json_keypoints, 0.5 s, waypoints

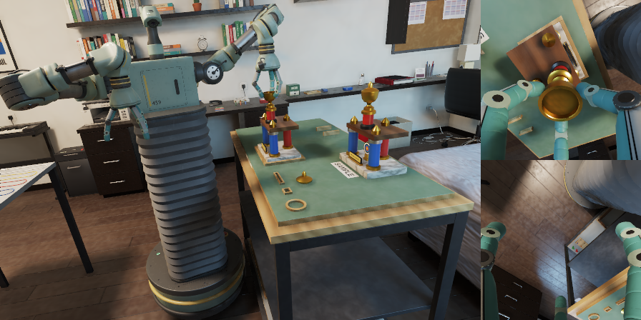R 355 -147 233, 0 0 -100, 0 100 0, 142, tips 0 -82 147, 71 41 147, -71 41 147. L 299 385 281, 0 0 -100, -17 -99 0, 46, tips 0 30 146, 27 -16 146, -28 -15 146. Base. Camera 1349 -89 463, -89 27 -37, 33 94 -10
{"right": {"points": [354.9, -146.7, 353.3, 354.4, -227.7, 233.3, 354.7, -65.6, 233.4], "thumb": [0.0, -81.8, 146.7], "index": [70.7, 40.8, 146.7], "middle": [-70.7, 40.8, 146.7]}, "left": {"points": [299.2, 384.8, 401.4, 293.3, 352.5, 281.3, 304.5, 417.9, 281.5], "thumb": [0.0, 30.5, 146.2], "index": [27.4, -15.6, 146.2], "middle": [-27.6, -15.2, 146.1]}, "base": [0.0, 0.0, 0.000]}

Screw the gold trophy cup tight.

{"right": {"points": [354.8, -146.7, 353.4, 354.3, -227.6, 233.3, 354.6, -65.5, 233.5]}, "left": {"points": [298.0, 386.1, 402.7, 272.8, 380.8, 282.7, 323.2, 391.5, 282.7], "thumb": [0.0, 22.8, 144.0], "index": [17.8, -9.9, 142.7], "middle": [-15.9, -10.0, 141.7]}, "base": [0.2, 0.0, 0.000]}
